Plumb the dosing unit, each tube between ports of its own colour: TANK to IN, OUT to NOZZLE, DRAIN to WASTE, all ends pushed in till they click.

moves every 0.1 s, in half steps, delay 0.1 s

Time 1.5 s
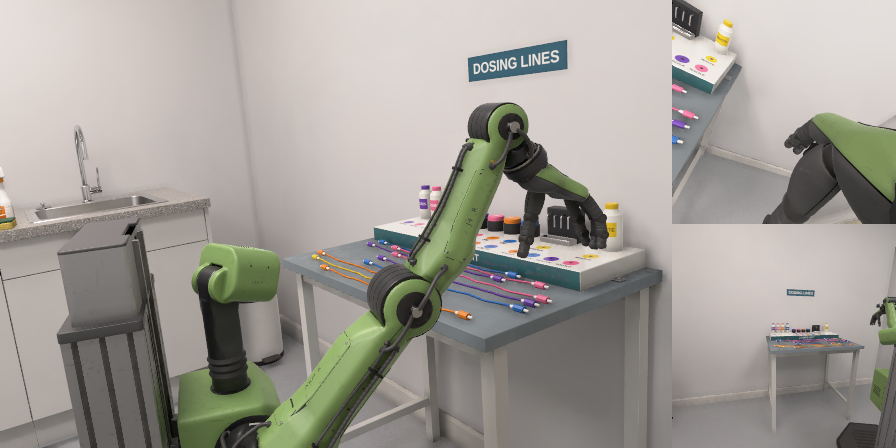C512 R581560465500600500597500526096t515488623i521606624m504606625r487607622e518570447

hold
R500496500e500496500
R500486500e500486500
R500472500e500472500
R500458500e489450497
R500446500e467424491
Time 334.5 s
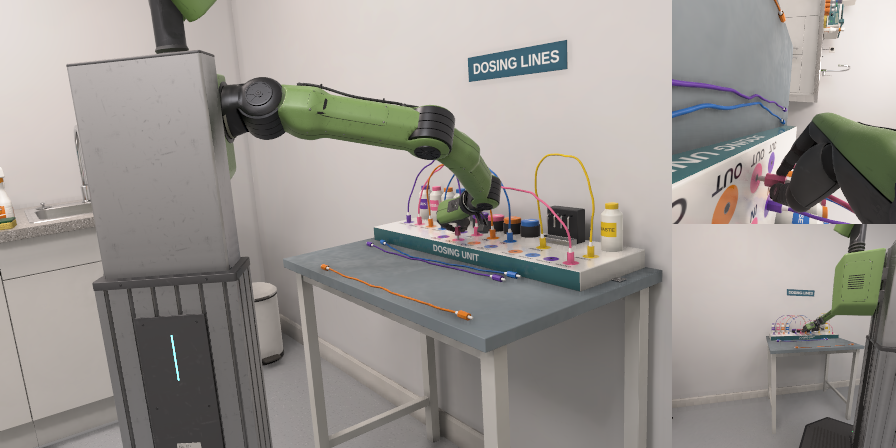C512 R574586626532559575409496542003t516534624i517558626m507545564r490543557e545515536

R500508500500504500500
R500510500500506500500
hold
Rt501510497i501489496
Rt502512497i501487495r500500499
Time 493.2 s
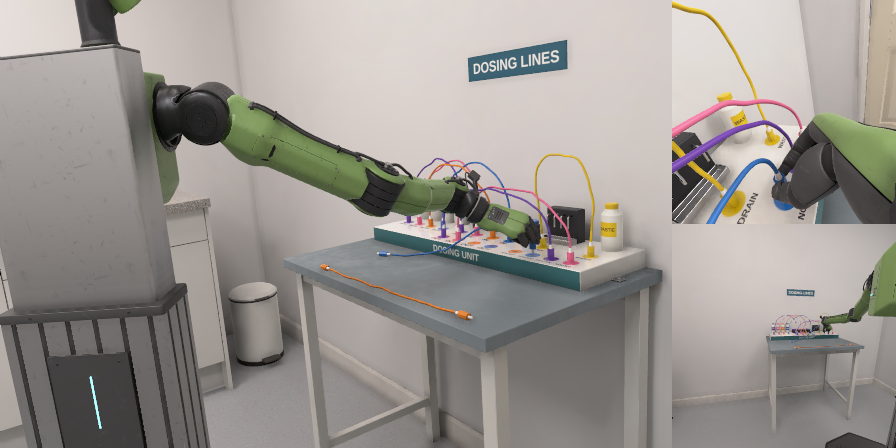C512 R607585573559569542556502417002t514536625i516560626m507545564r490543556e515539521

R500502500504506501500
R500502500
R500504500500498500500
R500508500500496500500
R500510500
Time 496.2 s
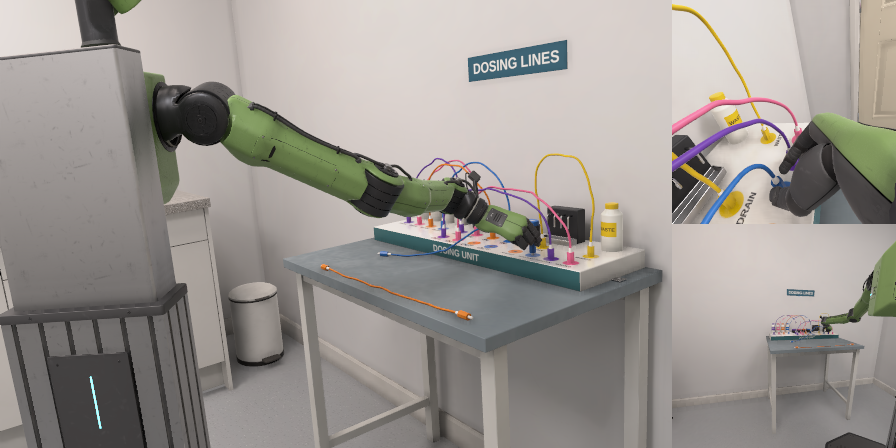C512 R606585573561569540554502416010t515529624i515565625m507544566r490541560e515539520

R497496500r500499505
hold
Rm499501503
R501500501t500505500i500497500m499500504r500500501
R506500506500496500500i500496500
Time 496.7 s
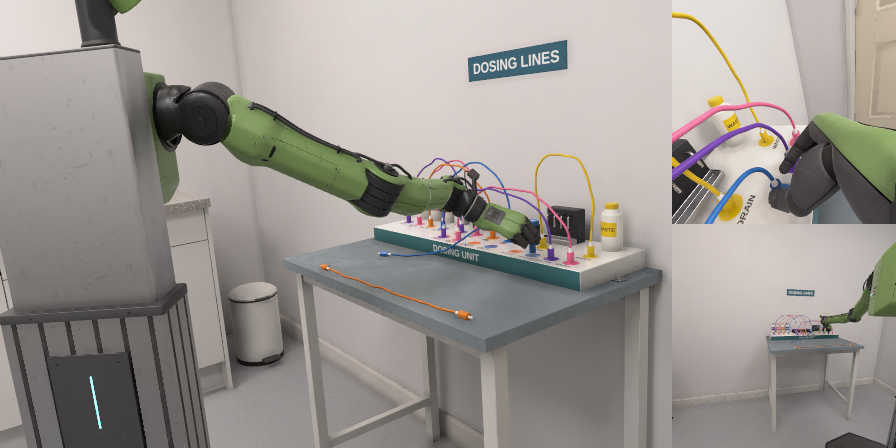C512 R605584572561569540553502415010t515529624i515565625m506544572r490540565e515539520

R511500509500492500500t500505500m500500502
Rt500505500i500496500
Rt500504500i501496500
R500498500t500505500
Rt500505500i501496500
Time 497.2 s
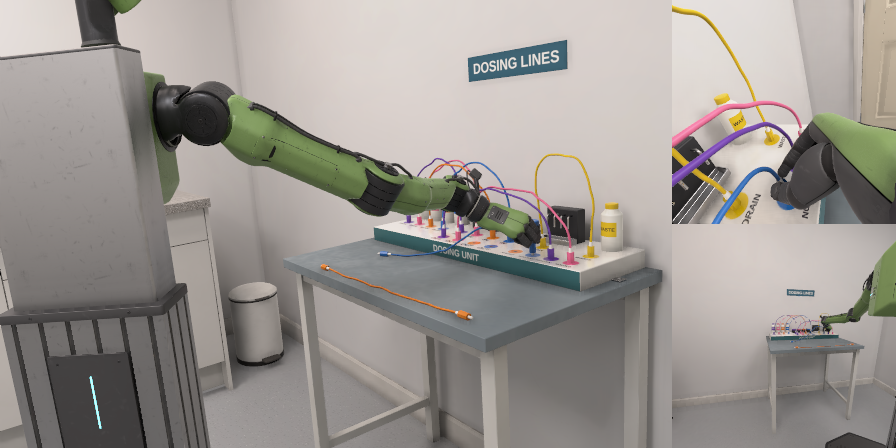C512 R607584574559569542556502417000t515536625i516558625m506544574r490540566e515539521

Rt500501500i500496500
Rt500499499i500496500
R499502499t501509497i501494498
R499504496t502522492i503482492m500500497r500500498
R499508496t504533485i506473485r500500497
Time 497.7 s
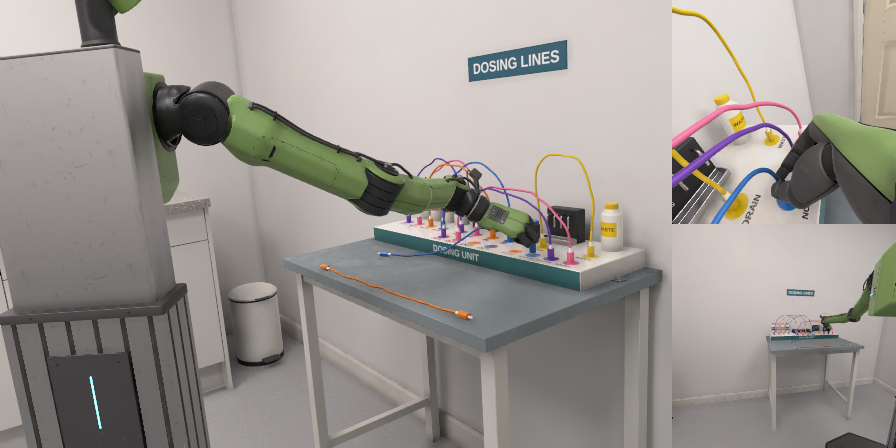C512 R607584573560568542556502417000t516539624i516555625m506544574r490540566e515539521

R500512497500498500500t504534483i506470483m500500497
R500518497499496501500m500500497r500500497
R500522497499496501500m500500497r500500497
R497528497499496501500m500500497
R499532496499496501500m500500497r500501497
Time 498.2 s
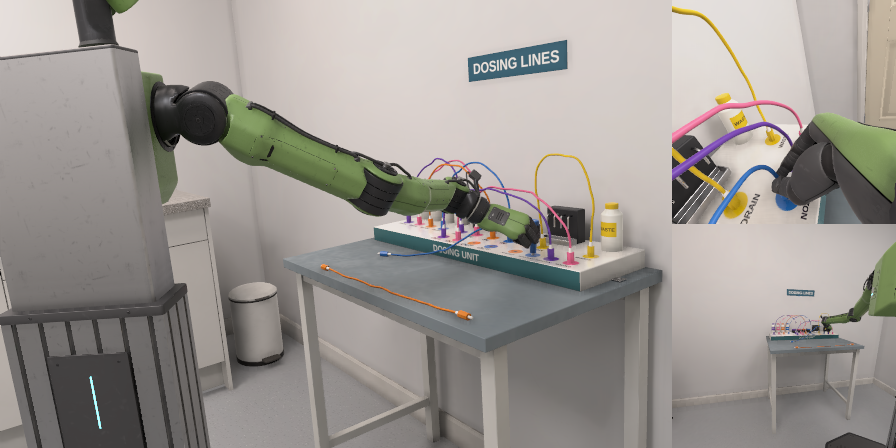C512 R607585573559568544558502419000t517541624i517555625m506544569r490540561e515539520

R499536496497496503500
R500538497499496504500m500500497r500501497
R500538497
Rm500500497r500501498
R507510504499500501500
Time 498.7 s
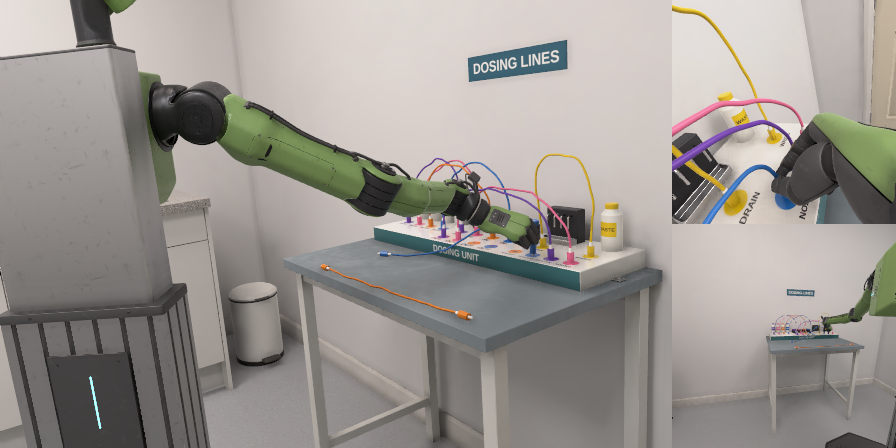C512 R607585573558567546561502420000t517541624i517555625m506544565r490542557e515539519

hold
Rm500501498r500501499
Rt502528487i504474487m500501499
Rt501523490i503479490m500501500
R500512497t501520492i503482492m500500501r500500501
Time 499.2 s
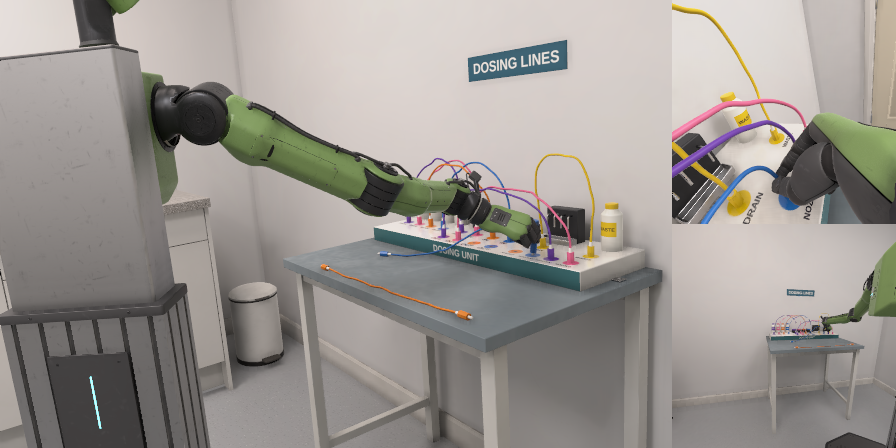C512 R607585574558567546561502421000t516541624i517555625m506545563r490543556e515539519

Rt500514494i501487494m500499503r500499503
Rt499501498i498498498m500500506r500499505
R500510497t498490500i496507500m500500506r500499505
R497510497t498489501i498509501m500500504r500499506
R493510496499504501500t498488501i498510501m500500503r500499505
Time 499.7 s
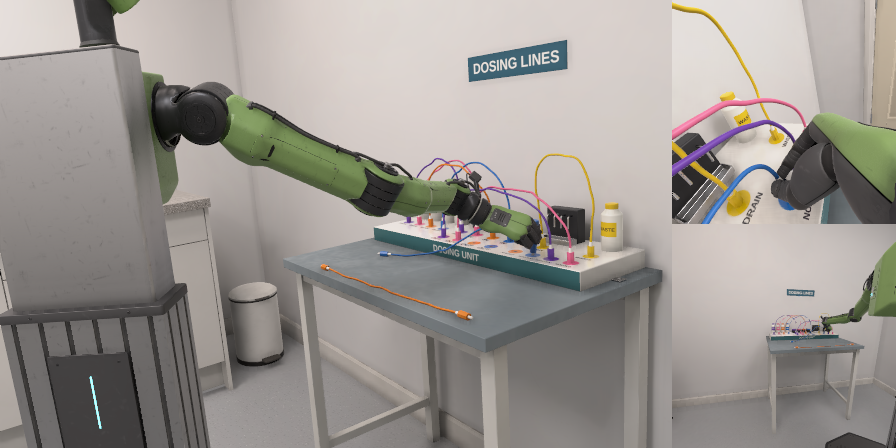C512 R607585574558567546561501420003t516534624i516558624m506545569r490542562e515539519

R490510493497506503500t499494500i498510501m500500502r500499504
R487510493497508503500t500498500i498508501m500500502
R489502494497508503500t501501500i500501500m500500502
Rt500501500i500498500
R496500499t500501500i500496500
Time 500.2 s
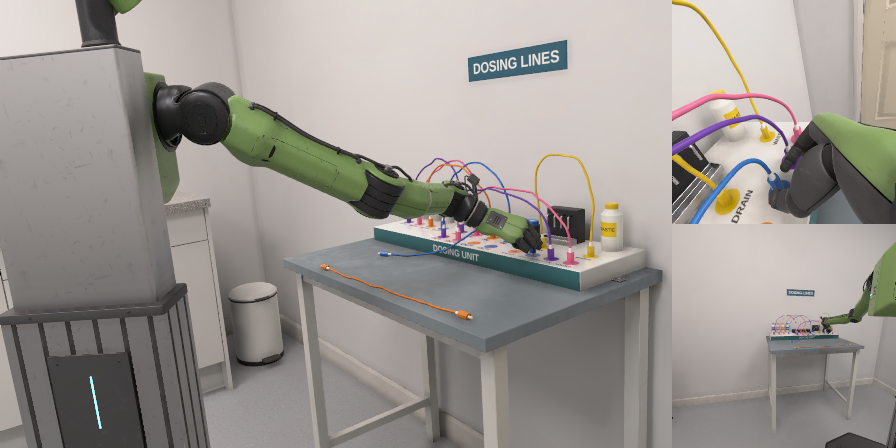C512 R605587572559569541556501417012t515528624i515567626m506544573r490541566e515540519

Rm500499501
hold
Rm500499501
hold
hold
hold
R500498500
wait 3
R506494503
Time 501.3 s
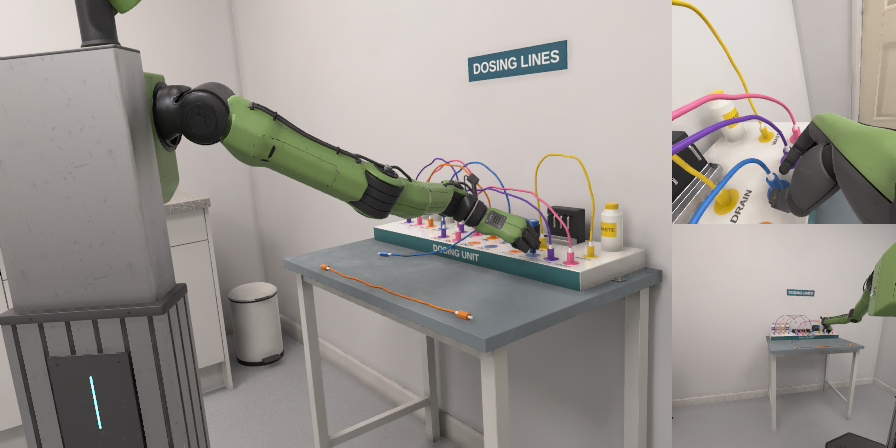C512 R605587572559569541556501417010t515529624i515564626m507543574r490541566e515540519

R511488506500498500500
R508490506
R503496503
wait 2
R501500501500498500500t500505500i501493500
R506500503500496500500
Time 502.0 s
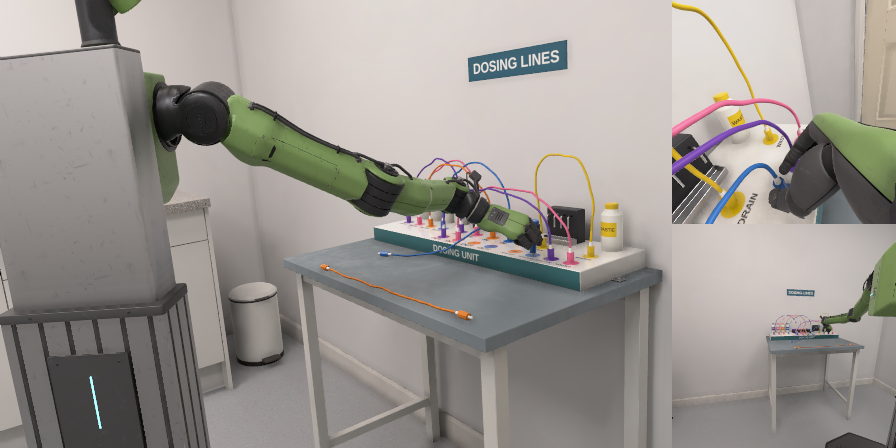C512 R607585573559569542557501418010t515529624i515564626m507543574r490541566e515539520

Ri501493500
R501500501t500504500i501493500
Rt500505499i501493498
Rt502514495i503484493m500500498r500500497
Rt502523490i504477488m500500497
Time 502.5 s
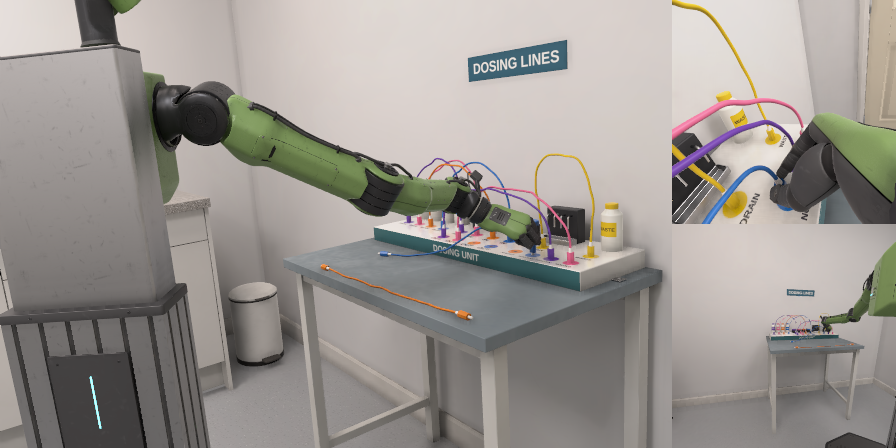C512 R607585573558569543558501419002t515533625i516557626m507543574r490541566e515539521

Rt503525490i504477489m500500497
R497502497t502520492i502483492m500500497r500500497
R496506496500502500500i502483492m500500497
R496512496500500500500t502519492i503482491m500500497r500500497
R497518497t503520492i504481491m500500497r500501497
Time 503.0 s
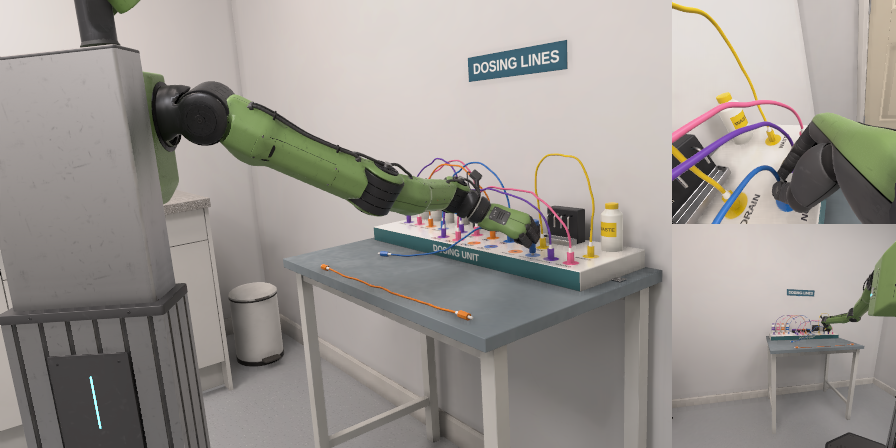C512 R607585573559569543558501418000t515537623i517552624m507543569r490541561e515539520

R499524499499496501500t503521491i504480490m500500497
R499528499499494501500t503523491i504479490m500500497r500501498
R497532500t503524490i504478489m500501498r500501498
R497536497499496504500t503525490i504477488m500501498
R497542497499496504500t503526489i504475487
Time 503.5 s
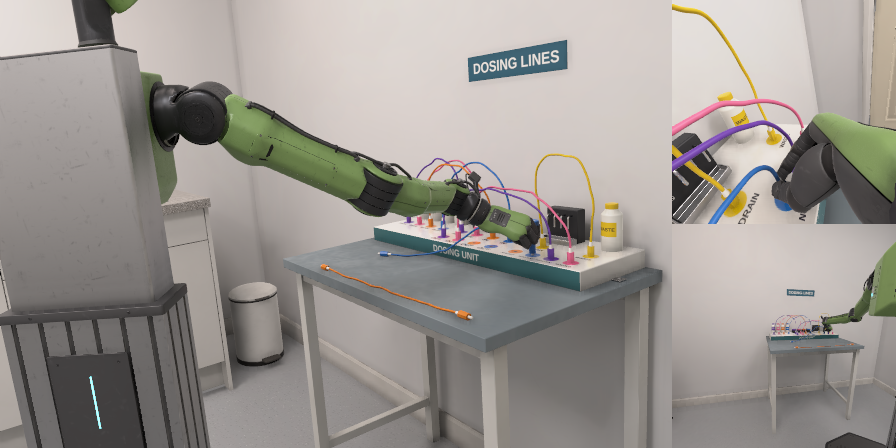C512 R607585573558567545561501421000t515537623i518552624m507544565r490542557e515539519

R497544497499494504500t503527488i504474486
R500542497t503529487i504473485
R499538499497498506500t503530486i504472484m500500499
hold
hold
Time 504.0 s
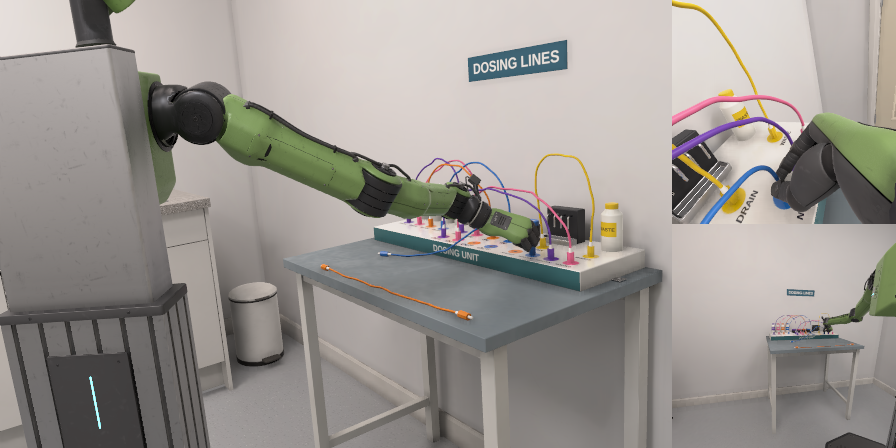C512 R607587573557567547563501422000t516537623i518551624m507545564r490542557e515539519

R497524497494500503500t503528487i504475486
R499512496494502500500t501514495i501489495m500499504r500499503
R500510497t500498500i499506500m500500506r500499505
R499508496t499493501i497513501m500500506r500500507
R492506497499508504500t499492501i497514501m500500506r500499506
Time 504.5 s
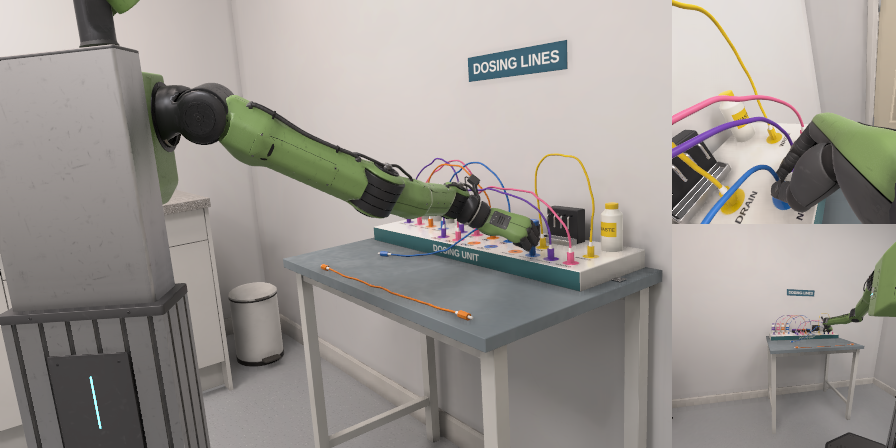C512 R607587573558567546562499422000t516536623i518554624m507544568r490541560e515539517

R489502497500514506500t498491501i497513501m500499505r500499505
R492496500501512504500i499505500
R496496499t500499500i500499500
Rt500501500m499500501
R499500499t500502500
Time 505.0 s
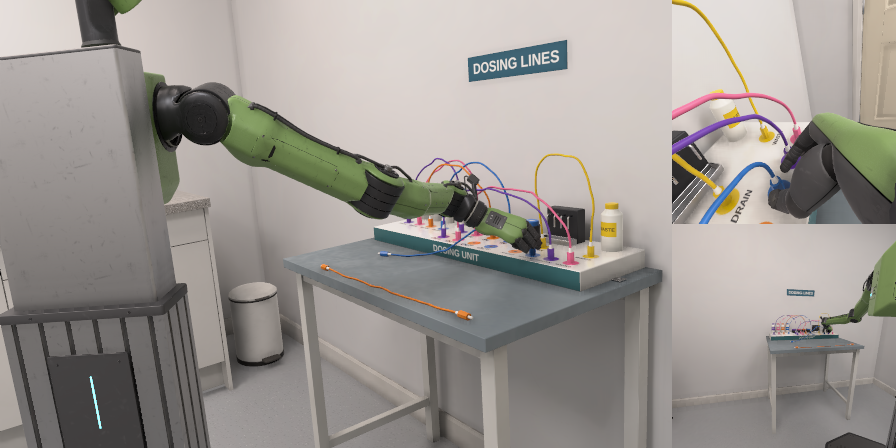C512 R605587572560569541556501417012t515527624i515566625m507543573r490540566e515540519

hold
R500500500t499500500i500500501
R506500503500496500500t500499500i500501500
R510502504500494500500
R507502502
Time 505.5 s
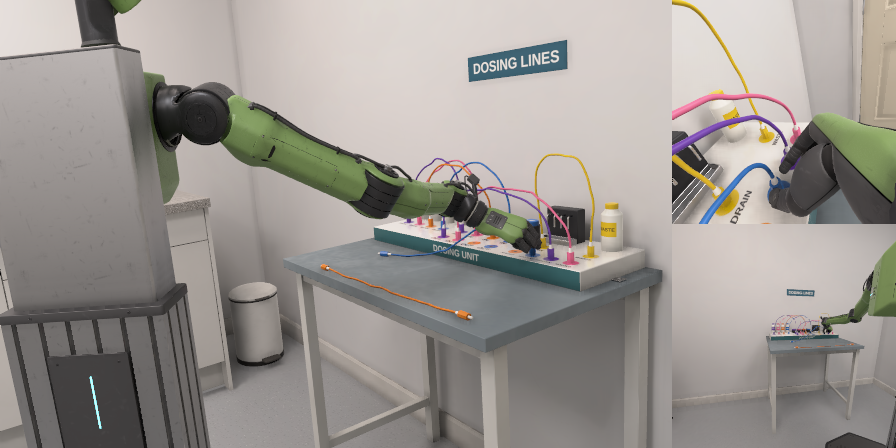C512 R606587572559569542558501418011t515528624i515566626m506543574r490540566e515539519

R499500499499498499500
R490496493499500496500
R482494487497502494500
R473492484497504494500
R466490480497504491500
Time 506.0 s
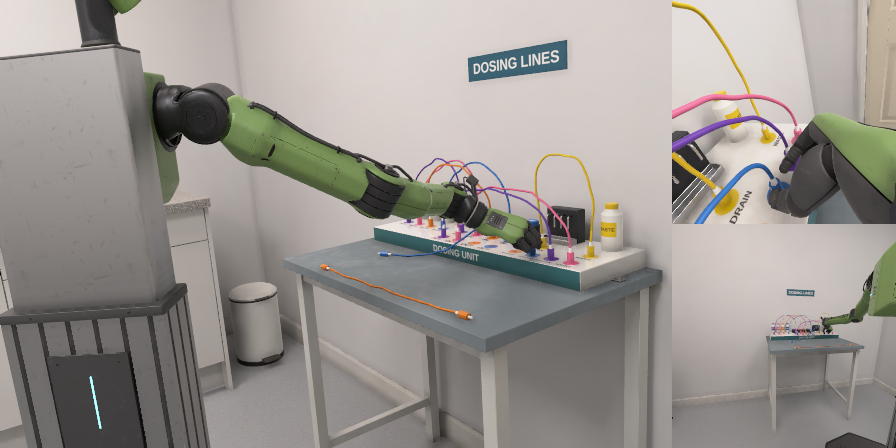C512 R604587571560568541558498418012t515528624i515566625m506543574r490540566e516539515

R455480474496506487500
R441472473492502486500
R424470501485486490500
R407474534476466495500
R397478552472454499500
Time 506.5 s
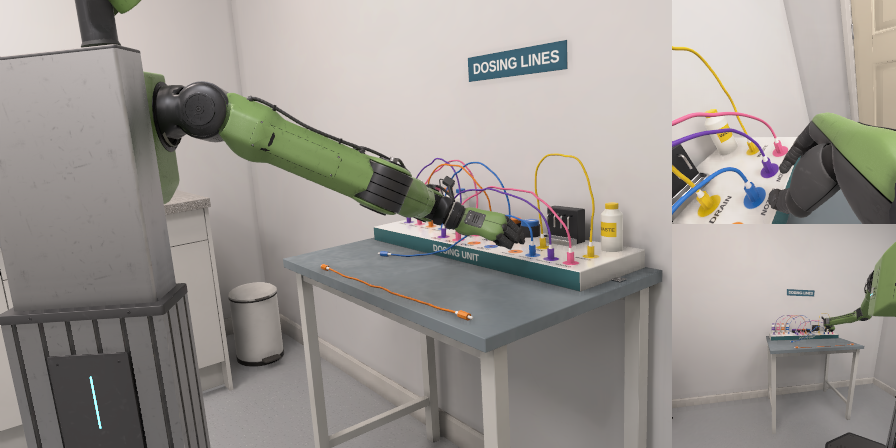C512 R589581568565565538560486422012t515528624i515566625m506543574r490540566e519534502

R392480552470452501500
R390480550473450501500
R390476547473448501500
R390474547472448499500
R389474546472448499500
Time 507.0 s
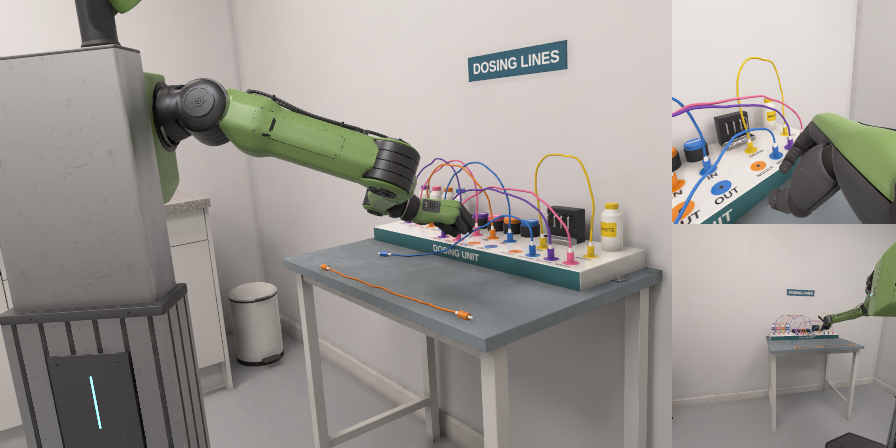C512 R561575580547575546586470459012t515528624i515566625m506543574r490540566e522525499

R387474542475448500500
R388476536476448498500
R388476530476448498500
R388478528477448497500
R393480522480448497500
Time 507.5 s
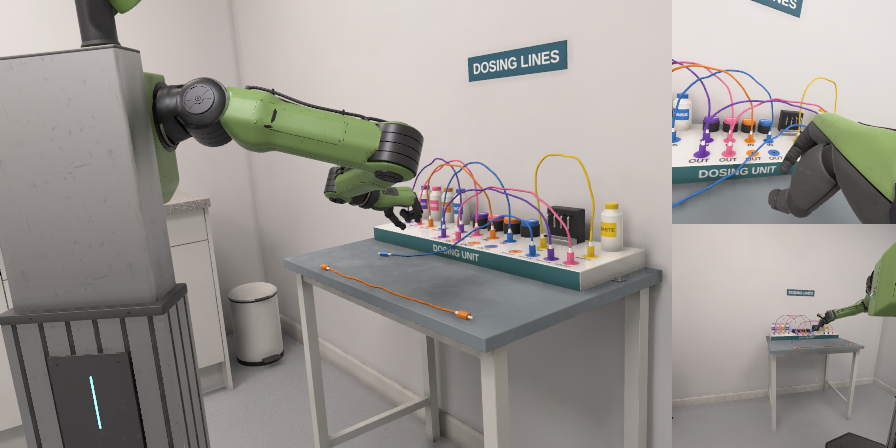C512 R532569589529585544593464508012t515528624i515566625m506543574r490540566e524521499

R401482518483452497500
R419484511487460496500
R442488506492472497500
R470494504496484499500
R489500503
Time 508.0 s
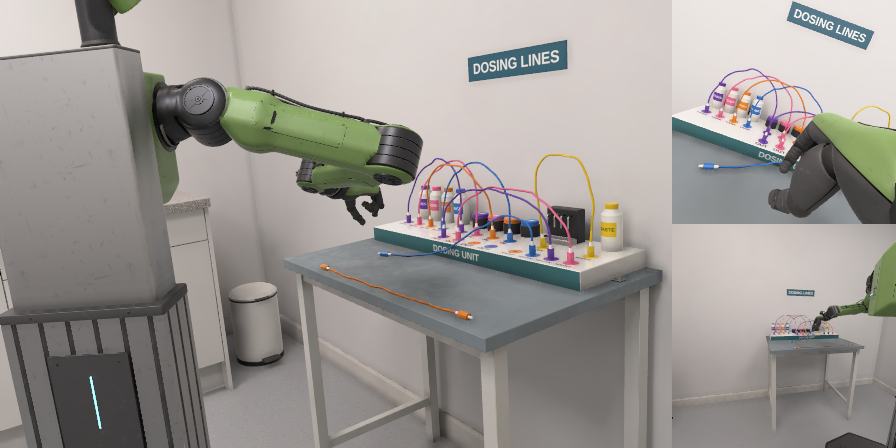C512 R511565592517589542583464543012t515528624i515566625m506543574r490540566e523523499

hold
R500500500500500500500
B500500499
B500500494
B500500483
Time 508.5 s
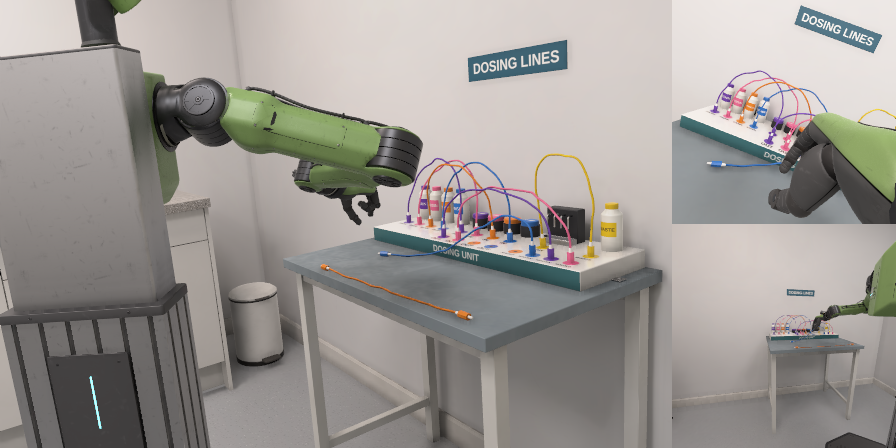C512 R511565592517589542582464544012t515528624i515566625m506543574r490540566e523523498

B500500469
R503500497 B500500455
B500500444
B500500436
R498500499 B500500429
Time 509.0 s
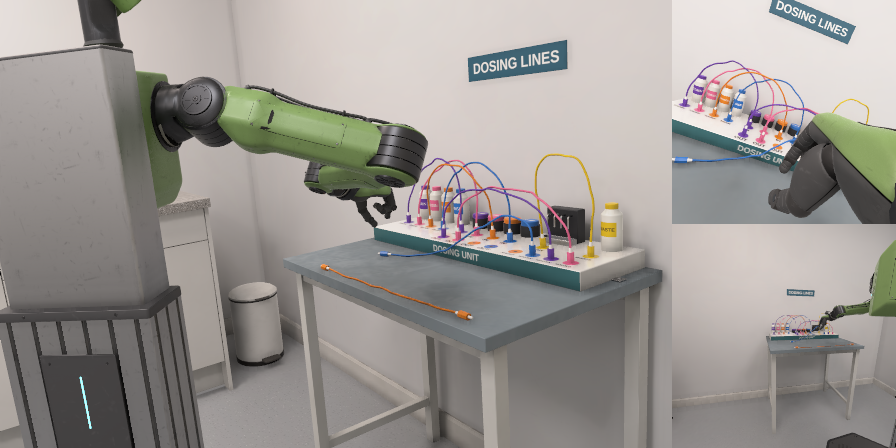C512 R524565575523589539587464532012t515528624i515566625m506543574r490540566e523521478

B500500423
R499500497 B500500419
B500500418
B500500420
B500500424
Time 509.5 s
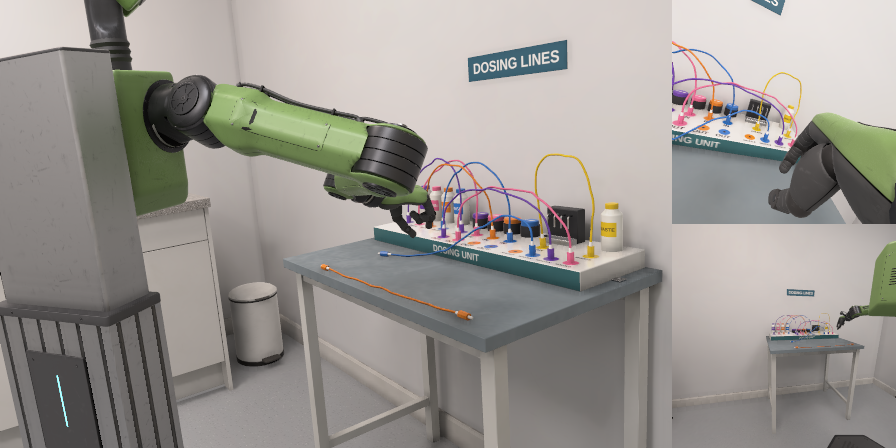C512 R541566537532589531593464507012t515528624i515566625m506543574r490540566e514520444

B500500429
B500500437
R500498502 B500500447
B500500458
B500500469
